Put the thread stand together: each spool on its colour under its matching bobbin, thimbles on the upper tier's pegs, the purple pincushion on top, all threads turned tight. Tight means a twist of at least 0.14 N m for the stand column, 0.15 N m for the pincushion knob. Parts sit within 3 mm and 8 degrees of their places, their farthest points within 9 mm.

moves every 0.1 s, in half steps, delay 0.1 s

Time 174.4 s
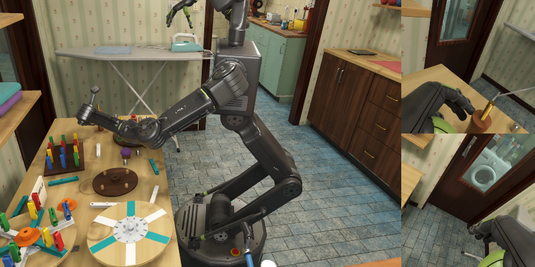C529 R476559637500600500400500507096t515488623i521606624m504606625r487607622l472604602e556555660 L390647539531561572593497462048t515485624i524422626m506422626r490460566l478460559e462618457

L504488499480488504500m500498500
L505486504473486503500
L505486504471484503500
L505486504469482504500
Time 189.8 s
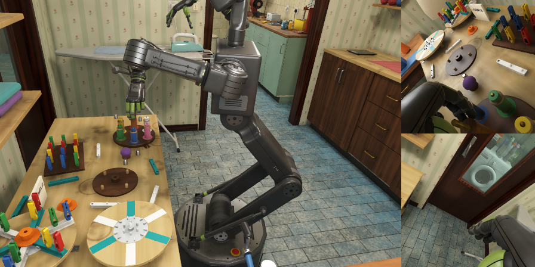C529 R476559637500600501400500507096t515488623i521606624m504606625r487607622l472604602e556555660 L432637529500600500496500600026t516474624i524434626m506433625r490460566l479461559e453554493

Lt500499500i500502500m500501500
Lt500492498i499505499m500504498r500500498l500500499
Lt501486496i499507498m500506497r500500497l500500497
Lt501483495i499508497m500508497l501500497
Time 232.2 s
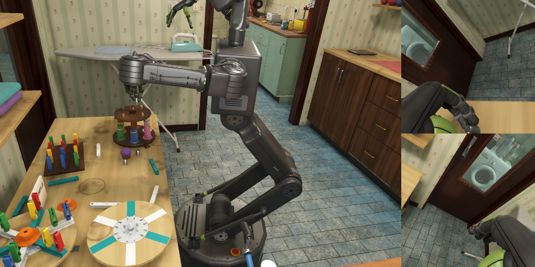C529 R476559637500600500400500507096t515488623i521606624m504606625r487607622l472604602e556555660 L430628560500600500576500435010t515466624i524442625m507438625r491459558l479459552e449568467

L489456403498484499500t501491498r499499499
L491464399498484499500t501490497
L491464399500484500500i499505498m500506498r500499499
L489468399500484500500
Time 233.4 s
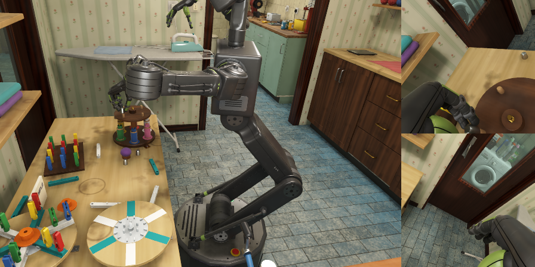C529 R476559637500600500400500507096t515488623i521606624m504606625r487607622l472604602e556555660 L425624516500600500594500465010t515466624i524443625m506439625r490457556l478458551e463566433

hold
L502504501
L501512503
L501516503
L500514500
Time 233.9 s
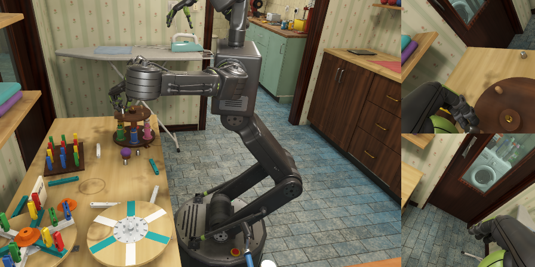C529 R476559637500600500400500507096t515488623i521606624m504606625r487607622l472604602e556555660 L425626517500600499594500465010t515466624i524443625m506439625r490457556l478458551e462567434

L501514496
L501514496t500495499i499502500m500503499
L501510498t500498500i500501500m500501500
Lt500501500i500499500m500499500
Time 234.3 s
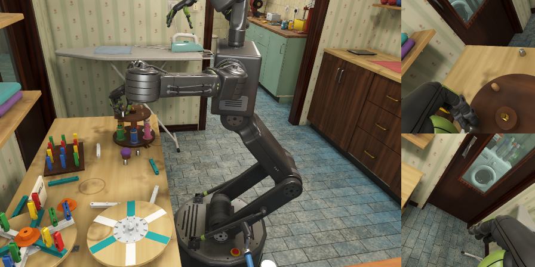C529 R476559637500600500400500507096t515488623i521606624m504606625r487607622l472604602e556555660 L425629517500600499594500465010t515466624i524443625m506439625r490457556l478458551e462568434

Lt500503500i500497500m500497500
Lt500505500i500494500m500495500
Lt500509500i500489500m500491500r500500503l501502502
Lt500507500i500491500m500495500r500501504l500501503
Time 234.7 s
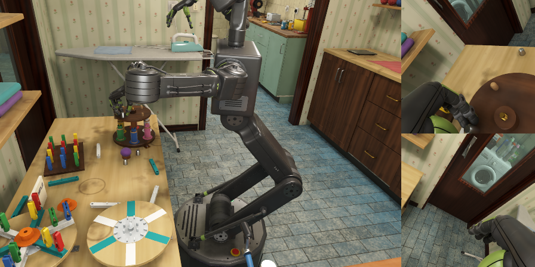C529 R476559637500600500400500507096t515488623i521606624m504606625r487607622l472604602e556555660 L425629517500600499594500465018t515470624i524439625m506435625r490457556l478458551e462569434

Lm500498500r500502507l501502506
Lr500501504l500500504
L501496496r500499504l500500502
L501482496r500500502l500500502
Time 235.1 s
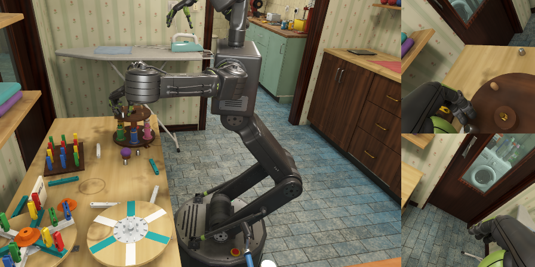C529 R476559637500600500400500507096t515488623i521606624m504606625r487607622l472604602e556555660 L425629517500600499594500465029t514475624i524431625m506431625r490459562l479460557e462569434

L503468492r500500502
L507460473500498500500e521474478
L511464451502494501500r500501501l500500501
L516494431502484501500r500501501
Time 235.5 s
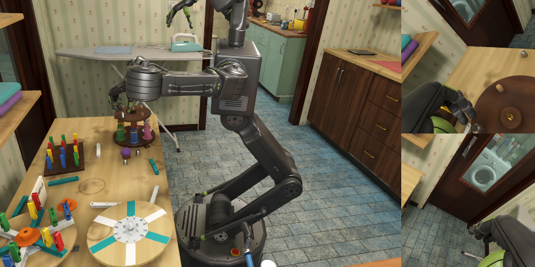C529 R476559637500600500400500507096t515488623i521606624m504606625r487607622l472604602e556555660 L425624515500600499594500465030t514476624i524431625m506431625r490459565l478460558e464565431

L517530421500474500500
L516550417501472498500r500500501l501501501
L516556419500476500500
L517560421498476499500e544528458
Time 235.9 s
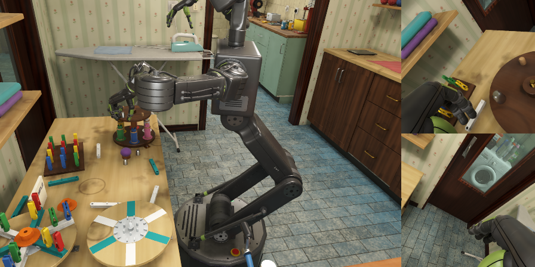C529 R476559637500600500400500507096t515488623i521606624m504606625r487607622l472604602e556555660 L429628499500600501598500481030t514476624i524431625m506431625r490460566l478460559e473569420

L516558425498476499500e542524466
L512548441500480500500
L511542457500486500500
L507540467
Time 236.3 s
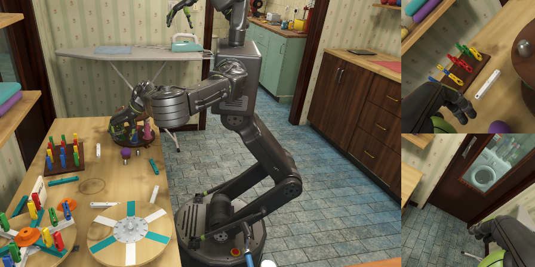C529 R476559637500600501400500507096t515488623i521606624m504606625r487607622l472604602e556555660 L432641482500600500600500500030t514476624i524431625m506431625r490460566l479461560e484577411

L505540472500498500500
L503538480
L502534488
L501520496
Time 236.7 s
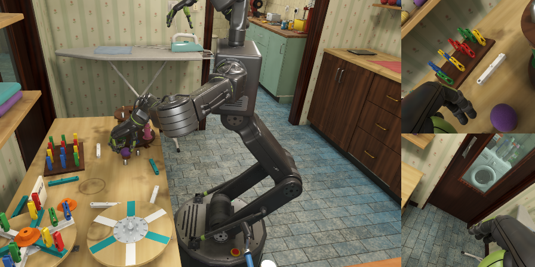C529 R476559637500600501400500507096t515488623i521606624m504606625r487607622l472604602e556555660 L434650476500600500600500502030t514476624i524431625m506431625r490460566l479461560e487580409

hold
hold
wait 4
L497498501
hold
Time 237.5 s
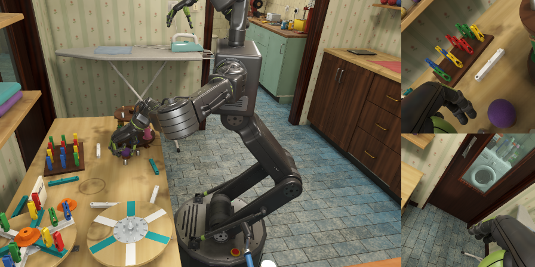C529 R476559637500600501400500507096t515488623i521606624m504606625r487607622l472604602e556555660 L434652476500600500600500502030t514476624i524431625m506431625r490460566l479461560e487580409

hold
L501500498
L501502498
L503512499
L500524500
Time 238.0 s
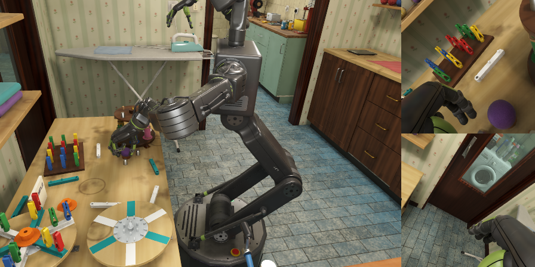C529 R476559637500600501400500507096t515488623i521606624m504606625r487607622l472604602e556555660 L433652477500600500600500502030t514476624i524431625m506431625r490460566l479461560e487581409

L500530500
L500528500t501495500i500506500m500506500
L500522500t501499500i499501500m500501500e491506507
L501516498t501494499i499503499m500503499r500500499l500500499e492498506
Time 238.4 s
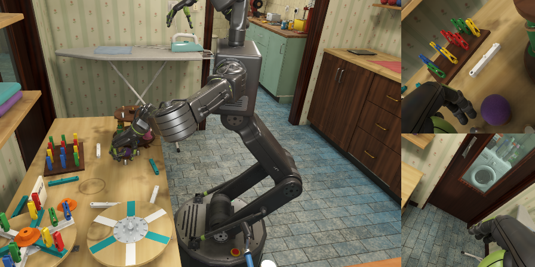C529 R476559637500600501400500507096t515488623i521606624m504606625r487607622l472604602e556555660 L434659477500600500600500502025t515474624i524434625m506434625r490460566l479461560e485583411

L501508498t500496500i500505500m500505500r500501500l500499500e497500503
Lt500497500i500504500m500505500r500501500l500499500
Lt500498501r500500501l500500501
Lt500497500i500504500m500503500
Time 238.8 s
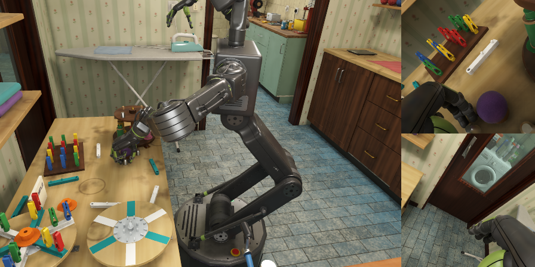C529 R476559637500600501400500507096t515488623i521606624m504606625r487607622l472604602e556555660 L434661477500600500600500502017t515470624i524437625m506438625r490460566l479460559e484583411

Lt500497500m500503500
Lt500499500i500501500m500501500
L500496500t500495499i499501499m500502499r500500498l500500499
L500482500t501490497i499503499m500504498r500500497l501500497
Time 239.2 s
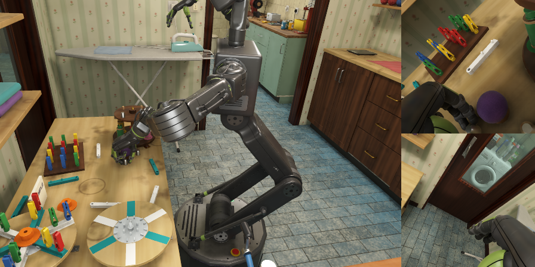C529 R476559637500600501400500507096t515488623i521606624m504606625r487607622l472604602e556555660 L434661477500600500600500502013t515468624i524440625m506440625r490460567l479461560e485583411

L500464500t501489497i499504499m500505498
L501440498i499505499m500505498r500500497
L500418500m500506498r500500497l501500497
L500406511
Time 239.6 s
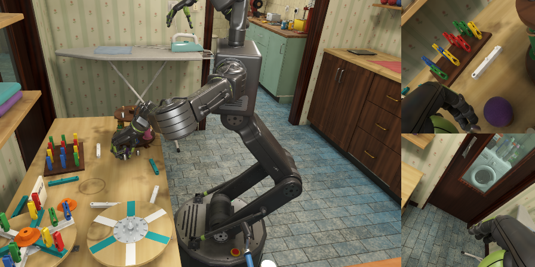C529 R476559637500600501400500507096t515488623i521606624m504606625r487607622l472604602e556555660 L434651477500600500600500502011t516466624i523440625m506440625r490460563l479461557e487579409

L502404526t500491497r500500497e488458509
L504414548498506499500r500500497l500500498
L505428570498512499500
L508446587500514500500r500499497l500500498
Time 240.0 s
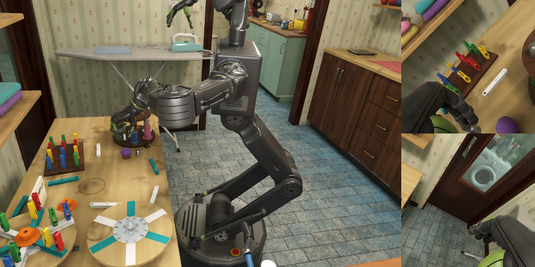C529 R476559637500600501400500507096t515488623i521606624m504606625r487607622l472604602e556555660 L434633483500600500600500500010t516466624i523440625m506441625r491460560l480461555e484572411

L509462594500514500500
L508470598501516498500e431472569
L508470598501516498500i500505498r499499499l500499499e436468579
L510470599502514501500e443470586
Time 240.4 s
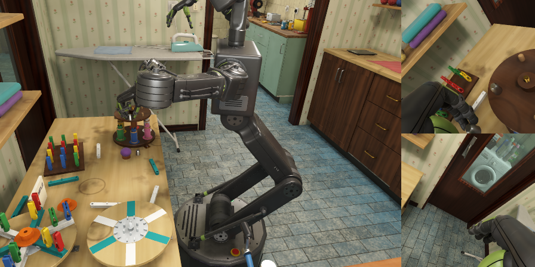C529 R476559637500600501400500507096t515488623i521606624m504606625r487607622l472604602e556555660 L436623503500600500599500488010t516466624i523440625m506441625r491460558l479461553e469566424

L510472599502514501500e449474584
L510476599500518500500i499504499r500499499l500499499e456480584
L509482594502522501500e465486581
L510504582502524501500
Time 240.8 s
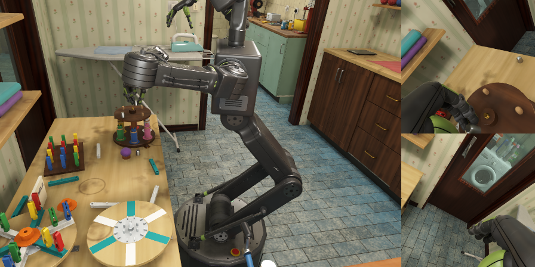C529 R476559637500600501400500507096t515488623i521606624m504606625r487607622l472604602e556555660 L438617529500600499597500474010t515466624i524441625m506441625r490459557l479459552e456559448

L507524564502524501500r500498499l500499499
L505534535502518501500
L502532513502514501500
L502518501
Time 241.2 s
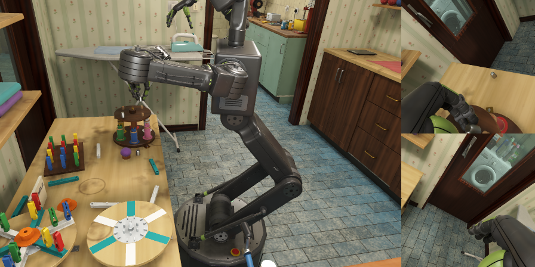C529 R476559637500600500400500507096t515488623i521606624m504606625r487607622l472604602e556555660 L439621540500600500592500461010t515466624i524441625m506441625r490457556l478458551e453562455

L501504496500502500500
hold
hold
L501506498
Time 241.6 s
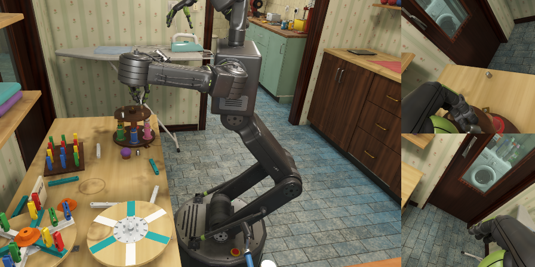C529 R476559637500600501400500507096t515488623i521606624m504606625r487607622l472604602e556555660 L439624541500600500590500457010t515466624i524441625m506441625r490457555l478458550e453564455

L501512496
L501516496
L501514496
L503514499
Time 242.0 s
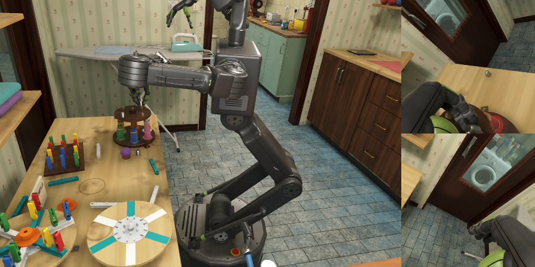C529 R476559637500600500400500507096t515488623i521606624m504606625r487607622l472604602e556555660 L439627541500600500591500457010t515466624i524441625m506441625r490457555l478458550e452566455

L503512499t500493498i499503499m500504498
L501508498t500498500i500501500m500501500
L501504498t500501500i500499500m500499500
Lt500503500i500497500m500497500
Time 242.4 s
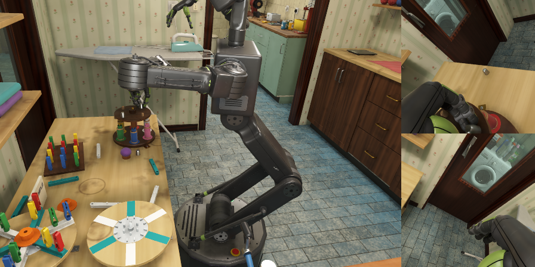C529 R476559637500600500400500507096t515488623i521606624m504606625r487607622l472604602e556555660 L439629541500600500590500457011t515467624i523440625m506441625r490457555l478458550e452568455

Lt500505500i500495500m500495500
Lt500508500i500492500m500490500r500502504l500502504
Lt500506500m500493500l500501503
Lr500502507l501502506
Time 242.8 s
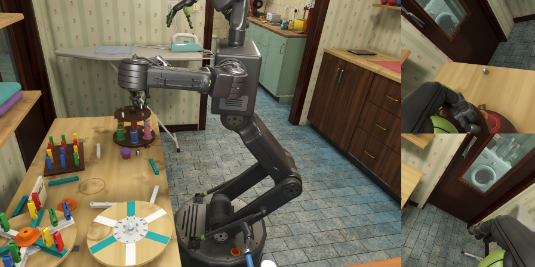C529 R476559637500600500400500507096t515488623i521606624m504606625r487607622l472604602e556555660 L439630541500600500591500457025t515473624i524434625m506433625r490458557l478459552e452568455

Ll501501502
Lr500500503l501502503
Lr500500502l501501503
L501498496r500500502
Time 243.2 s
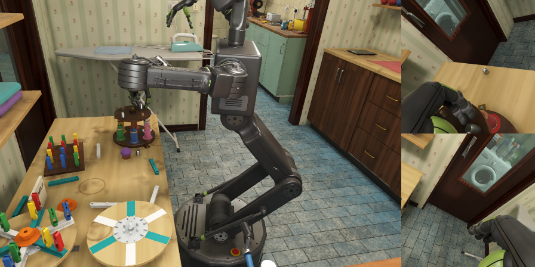C529 R476559637500600500400500507096t515488623i521606624m504606625r487607622l472604602e556555660 L439630541500600500590500457029t515475624i524431625m506431625r490459563l479461557e452568455

Ll500500502
Lr500500502
Lr500501501l500499501
Lr500501501
hold
L501490498
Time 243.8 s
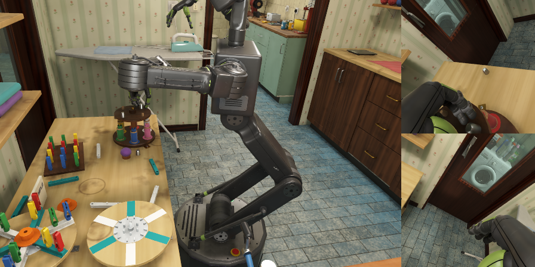C529 R476559637500600500400500507096t515488623i521606624m504606625r487607622l472604602e556555660 L439630541500600500590500457029t515475624i524431625m506431625r490460566l479461559e452568455

L500474500e503478499
L488460509
L472452524
L452468540500504500500
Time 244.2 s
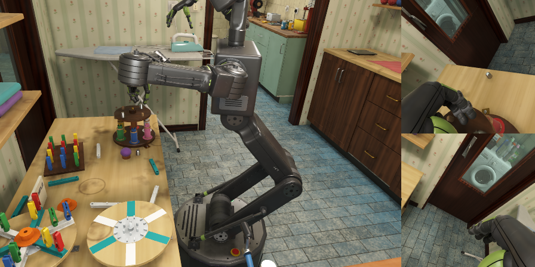C529 R476559637500600500400500507096t515488623i521606624m504606625r487607622l472604602e556555660 L437623542500600500591500458029t515475624i524431625m506431625r490460566l479461559e452564455

L437502554500508500500
L430530560500510500500e485522556
L431542558502510501500
L431544558502508501500
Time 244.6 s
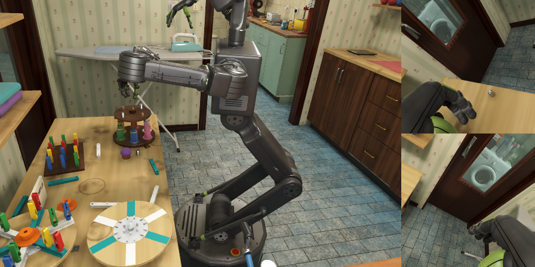C529 R476559637500600501400500507096t515488623i521606624m504606625r487607622l472604602e556555660 L423625554500600499588499452029t515475624i524431625m506431625r490460566l479461559e450565465

L432548557502508501500
L434550555501508503500
L439554553501508503500
L450558546501510503500e504544561
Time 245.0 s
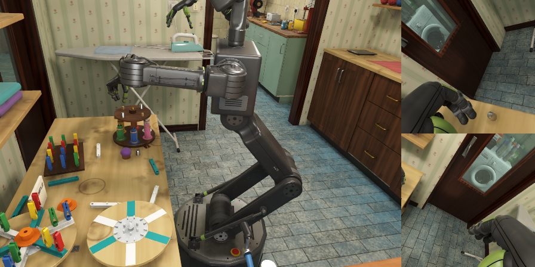C529 R476559637500600501400500507096t515488623i521606624m504606625r487607622l472604602e556555660 L406638569501600500584499446029t515475624i524431625m506431625r490460566l479461559e448577483

L461564533501510503500
L476560521501508503500e509556535
L488548509502506501500e509558518
L497530501502504501500e506540506
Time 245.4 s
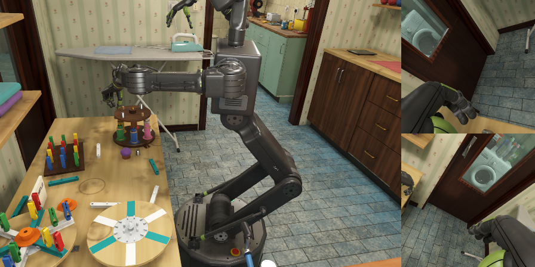C529 R476559637500600501400500507096t515488623i521606624m504606625r487607622l472604602e556555660 L400649574500600500581500441029t515475624i524431625m506431625r490460566l479461559e449585490

L501514498
hold
hold
hold
L503510499e503518503
